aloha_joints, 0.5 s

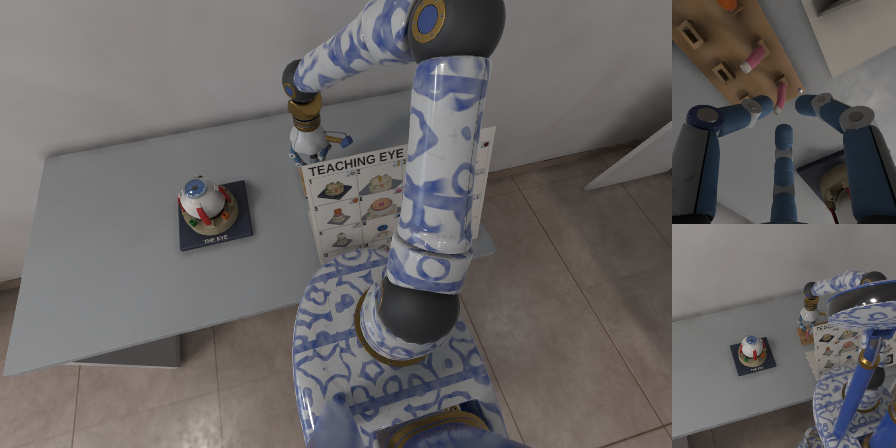R joints 24 41 43 108 -35 50 -82, 484 66 102, -7 -1 -100, -49 87 3, 24, tips 0 -20 146, 18 10 147, -17 10 147. Torso joints 578. Base. Head -15 64. Camera 0 135 761, 42 -11 -90, -26 -97 0
[0.416, 0.714, 0.743, 1.881, -0.606, 0.869, -1.440, 0.17, 0.000, -0.020, 0.146, 0.018, 0.010, 0.147, -0.017, 0.010, 0.147, 0.578, 0.000, 0.000, 0.000, -0.262, 1.116]

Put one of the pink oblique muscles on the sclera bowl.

[0.406, 0.728, 0.731, 1.885, -0.617, 0.852, -1.431, 0.17, 0.000, -0.020, 0.146, 0.017, 0.010, 0.147, -0.017, 0.010, 0.147, 0.578, 0.000, 0.000, 0.000, -0.261, 1.115]
